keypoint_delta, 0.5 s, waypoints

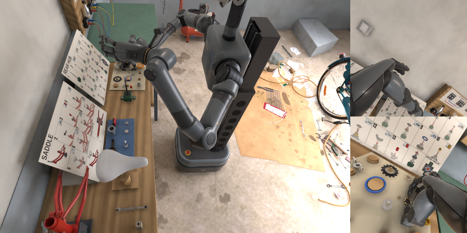R -268 947 1125, 3 99 -12, -100 3 2, 20, tips 17 21 108, 26 71 108, 6 44 75, -13 40 67. L -189 433 696, -45 16 88, 89 8 44, 96, tips 17 13 122, 29 -106 123, 6 -107 125, -18 -107 121. Base. Camera 1754, 5 79 61, 100 -7 0

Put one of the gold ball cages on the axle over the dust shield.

R500503500495499500507499500t500504500i500496501m500500500r500500500 L499501500m500500500 B500500500
